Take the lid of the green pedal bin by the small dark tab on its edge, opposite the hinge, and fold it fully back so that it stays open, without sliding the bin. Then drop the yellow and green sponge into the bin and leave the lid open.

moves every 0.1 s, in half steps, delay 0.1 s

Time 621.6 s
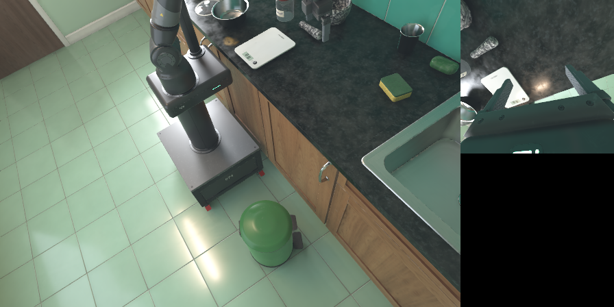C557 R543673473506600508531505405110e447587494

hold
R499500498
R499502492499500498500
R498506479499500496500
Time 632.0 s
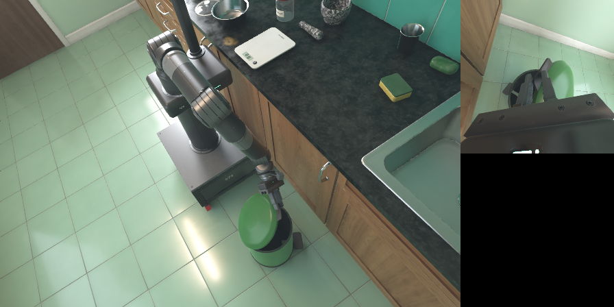C557 R496802366525560424437451440019e453672399

R453454495512522476500
R448456494512522476500
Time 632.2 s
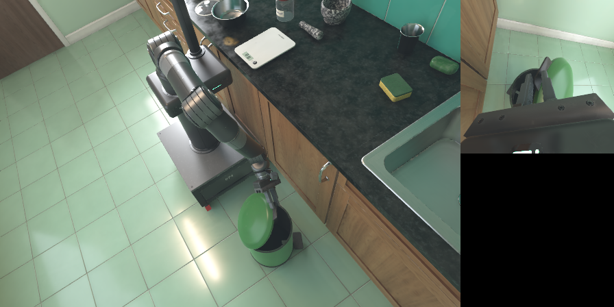C557 R492798365524562425429459443018e448668397

R444458494512522476497e432456479
R440460494514522475500
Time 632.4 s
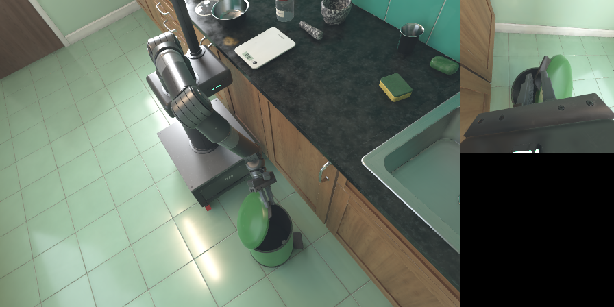C557 R487794365523563426422467447018e441664394

R435462493513520473500
R431464493513518473497
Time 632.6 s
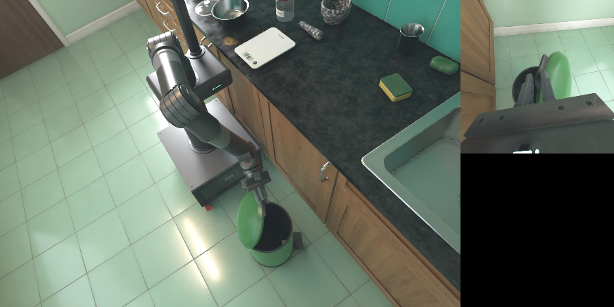C557 R481790365523565428415477452017e434659392

R424466493513518473500
R420472493513518473500
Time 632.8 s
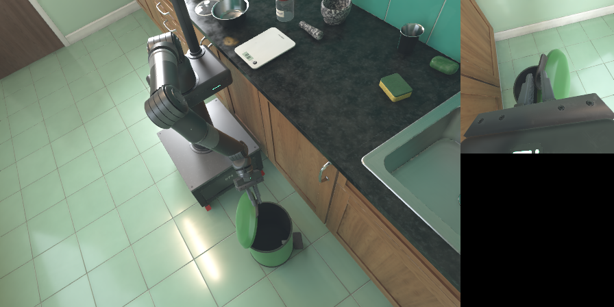C557 R474786364525566429411487456016e424656390

R414476493511518472497
R410482495511516472500e361496496
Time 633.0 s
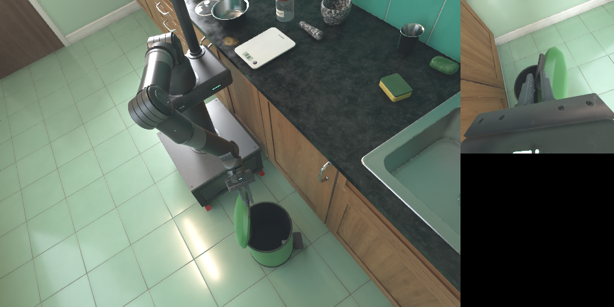C557 R466783364527567430408497462015e413653389

R405486494511516472500e320522502
R414492495508514476497e319536511
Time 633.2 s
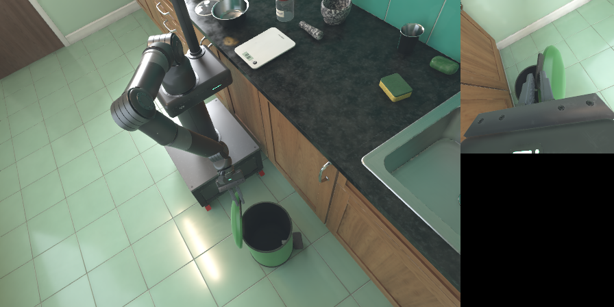C557 R457781363529567431406508467013e401652389

R429496495505510479500e351536520
R449498496502506484497e384534522
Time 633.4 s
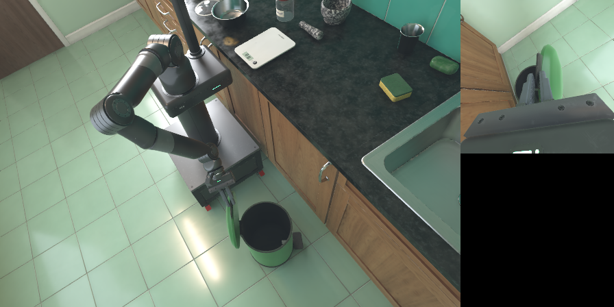C557 R449780363531566431405516472012e382655389

R460500496501504487500e406532522
R473500498501504491516e438522518
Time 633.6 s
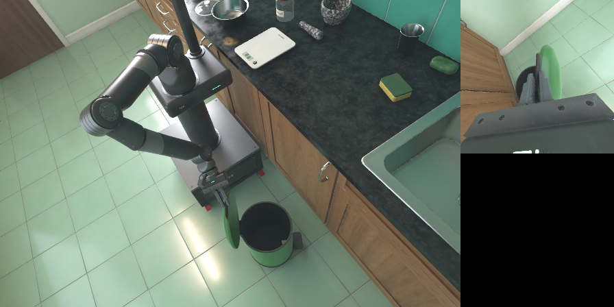C557 R444780363533565431406521475011e370659391

Re473508508
R493500498
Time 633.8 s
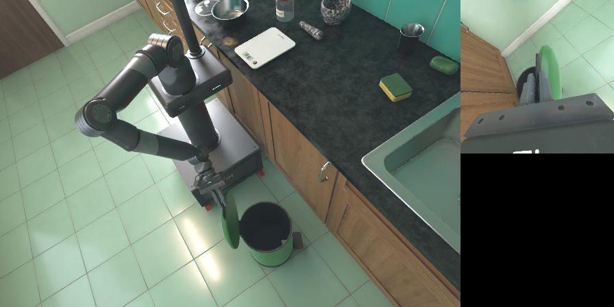C557 R442780362534564431406524476010e363661393

R496500500
hold
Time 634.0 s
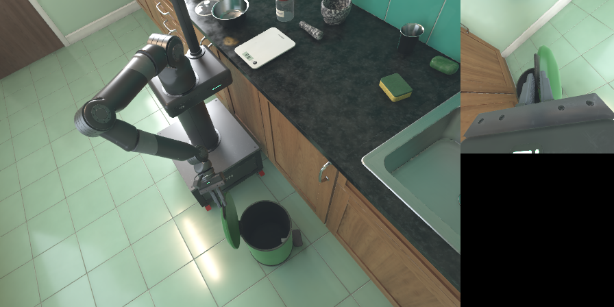C557 R442780362534564431406524476017e362662393

hold
hold
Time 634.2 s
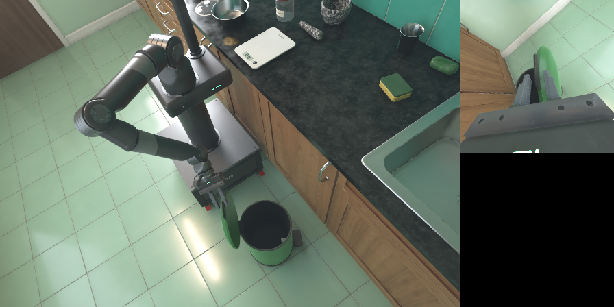C557 R442780362534564431406524476027e362662394

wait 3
R503480501500500500540
R506458504500500500540
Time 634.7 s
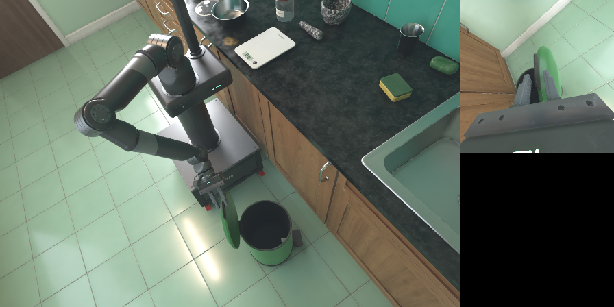C557 R442780362534564431406524476027e362662394

R518430508500498500540
R530412516500498500540e528414517
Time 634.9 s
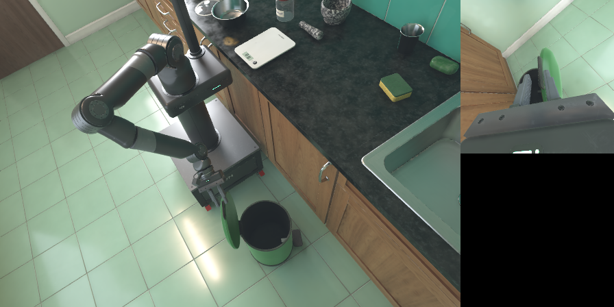C557 R442775363534564431406524476027e362658394

R546402523499498503540
R557402529499498503540
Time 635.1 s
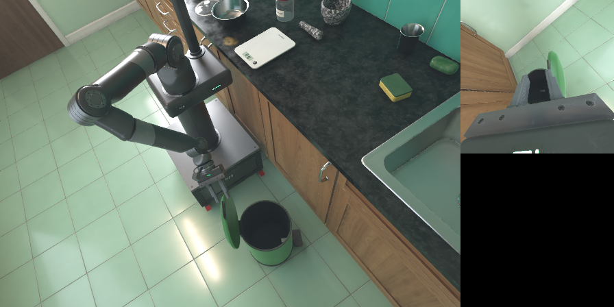C557 R446766365535564431406524475039e364650396

R564408533499498503540
R570412535499498503540
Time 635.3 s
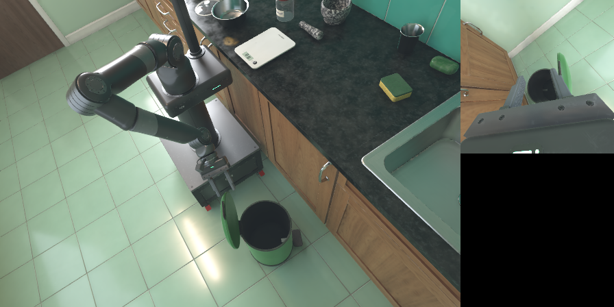C557 R452756368534564431406523474057e370640398

R575418537497496503500
R578420540
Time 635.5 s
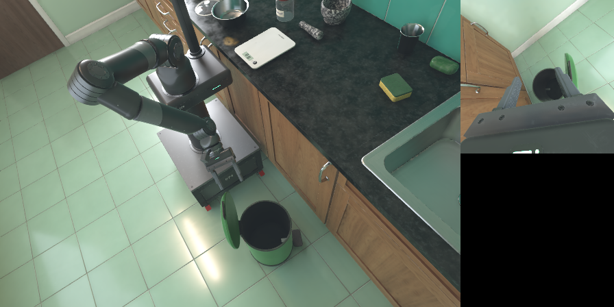C557 R459747371534564431406522473075e376632400

R581424541499496503500
R583426543500498504500e581428541
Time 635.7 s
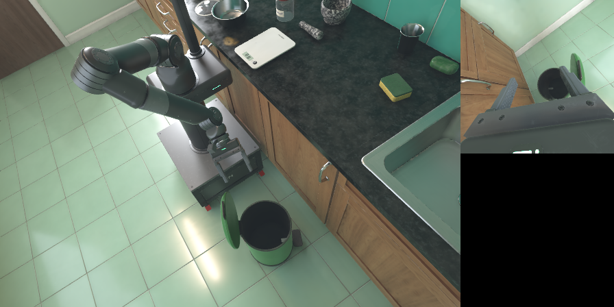C557 R466739376534564431406521472093e383625403

R584430544500496504500e580432544
R587432546499496503500
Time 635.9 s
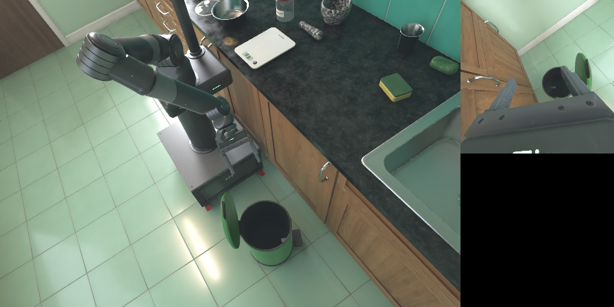C557 R475732380534564431406519471093e391617407

R586434544499496503500
R588436545498498505500
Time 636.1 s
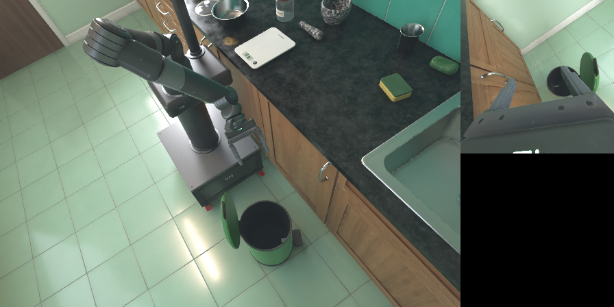C557 R483726385534564432406518470093e398611412

R589438547498496505500
R592440548
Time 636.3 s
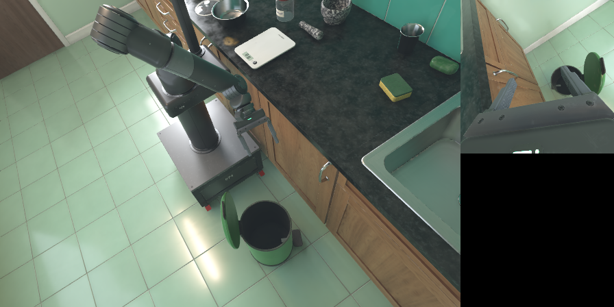C557 R492719389534564431406516469093e405606416

R589444547499496503500
R592446548500496504500e554486528
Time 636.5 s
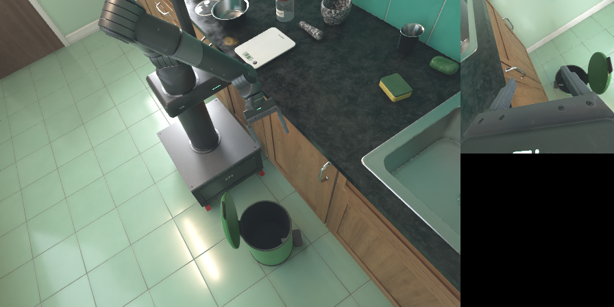C557 R501713394534564431407515468093e412603421

R592448548498496505500e554492524
R594450549e557498520
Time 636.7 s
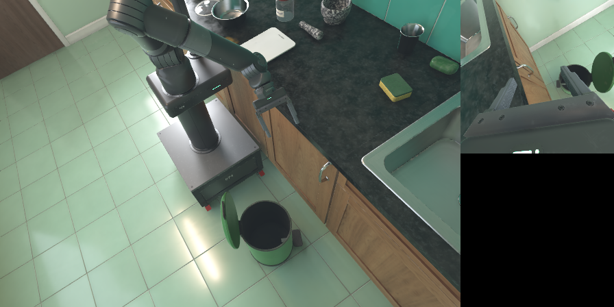C557 R510708399534565432407513466093e417601424

R595452551497496503500e559502520
R595454551500496504500e560508515
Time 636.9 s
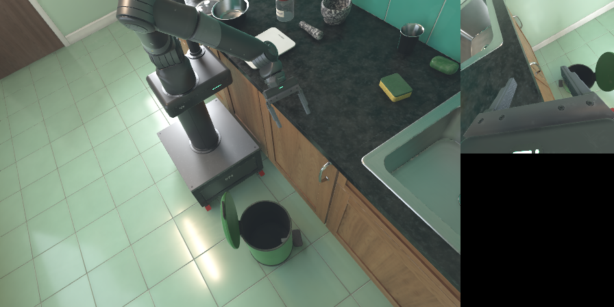C557 R520703404534565431407512465093e423601427

R595456551500496504500e561512513
R597456550499496503500e565516513
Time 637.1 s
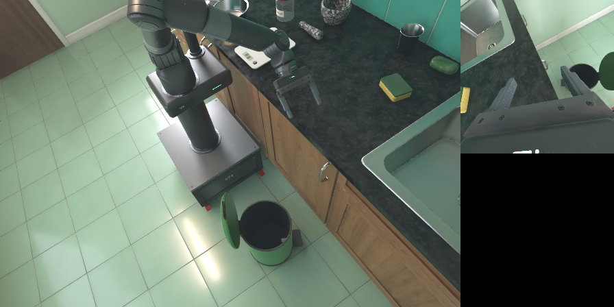C557 R529699409533565432407509464093e429601428

R598460552497496503500e570520513
R598464552497496503500e572526515
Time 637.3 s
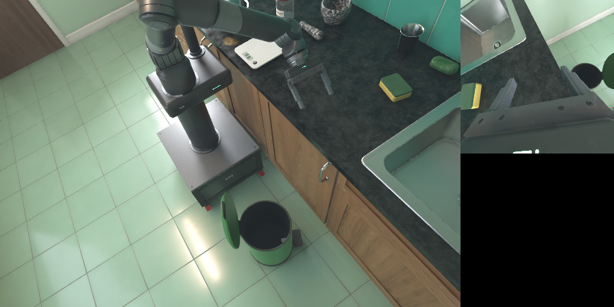C557 R539694415533565432408508463093e435603430

R598466552499496503500e575530516
R600468551499496503500
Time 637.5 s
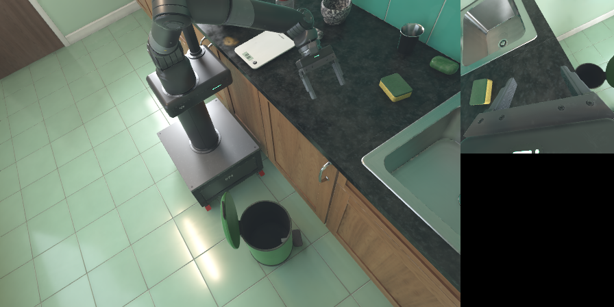C557 R549691420533565431408506461093e443605431

R602472552499496503500
R602476552499496503500
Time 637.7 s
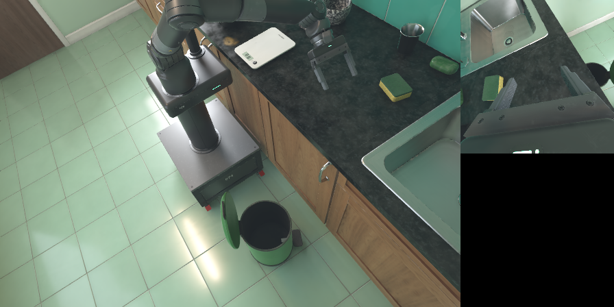C557 R559688425533565432408505460093e450608433

R600480553497496503500
R600484553e586552537
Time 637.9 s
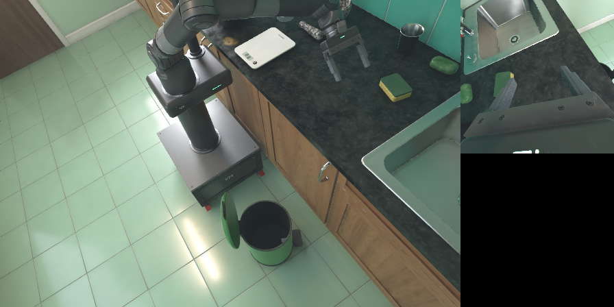C557 R569685431533565432409504459093e459612436

R603492554499498503500
R603498554499498503500
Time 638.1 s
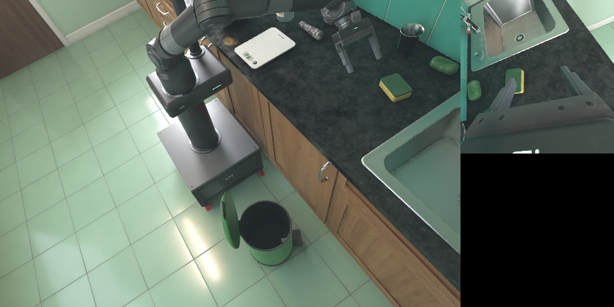C557 R579684436533565432409503459093e467617440

R600506553499496503500
R592512548
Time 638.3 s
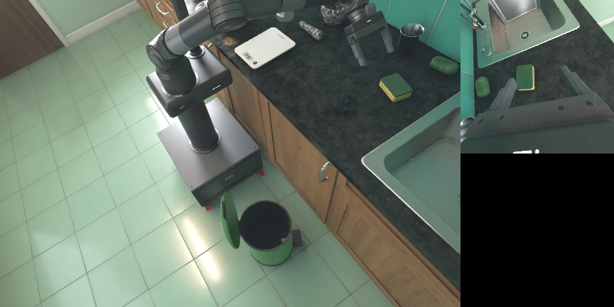C557 R590684442532565432409501458093e476623445

R573516538498498501500
R551514527
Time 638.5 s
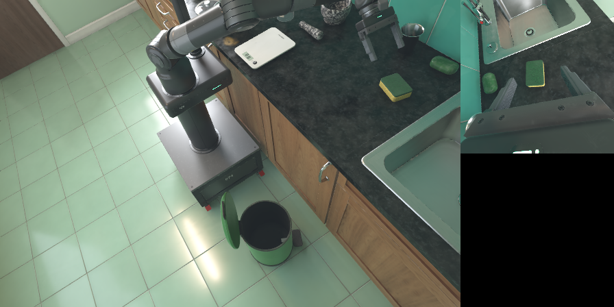C557 R599686447532566432410500457093e484630452

R527508513
R510502503499498498500
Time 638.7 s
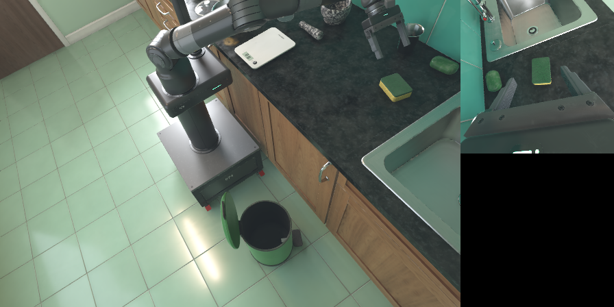C557 R603687449532565431410500457093e489635457

hold
hold
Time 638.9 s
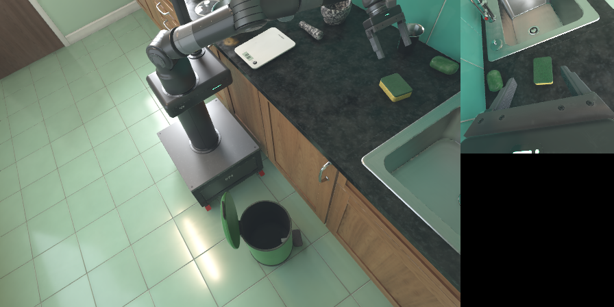C557 R604687449533565432410500457093e490636458

hold
R502512493
R504530483500498500500
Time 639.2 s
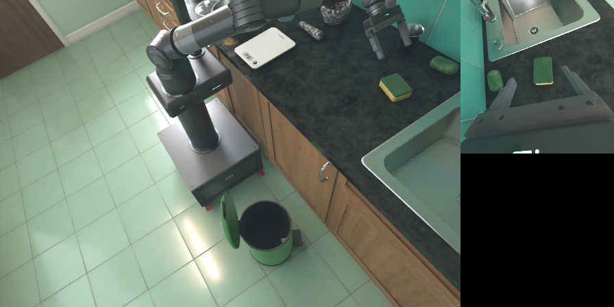C557 R604687449533565432410500457093e489636457

R507554467500496500500
R509570458500492500500
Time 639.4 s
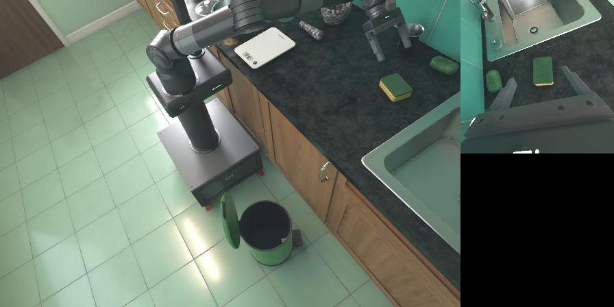C557 R604690448533565432410500456093e490637457

R512584454500492500500
R516584457500492500500
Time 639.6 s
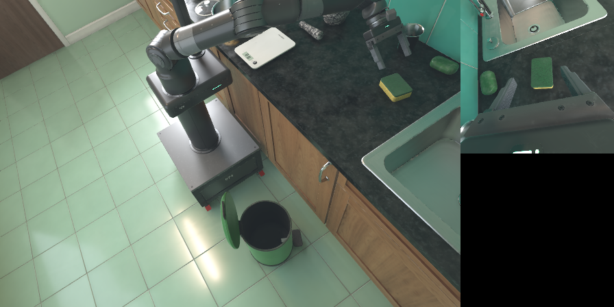C557 R605697444535565432411500454093e490639454

R515572462
R514556469500498500460
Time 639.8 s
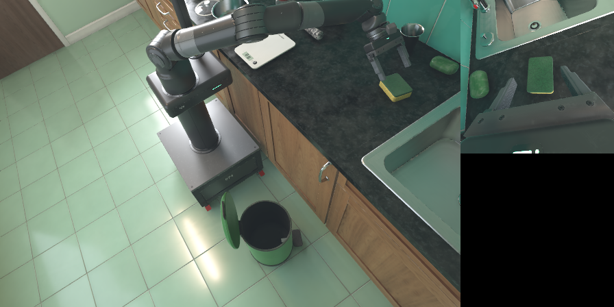C557 R606705439537565433412500452093e491643451

R512540480500500500460
R508530486500500500460
